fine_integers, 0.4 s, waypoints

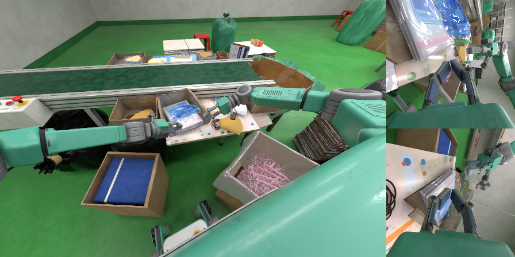R 521 -297 756, 16 87 -46, 18 43 88, 3. L 521 -152 749, 16 -88 -45, 8 -44 89, 3. Base. Head -25 50. Camera 113 -36 1233, 58 -27 -77, -42 -91 0
52149,-29716,75551,3669,26220,16066,272,52099,-15188,74883,20304,1857,1130,268,0,0,0,-4362,8714

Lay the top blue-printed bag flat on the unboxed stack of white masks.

52163,-29863,75508,3703,26229,16031,0,52263,-14970,74806,20325,1777,1069,2,0,-8,0,-4360,8713
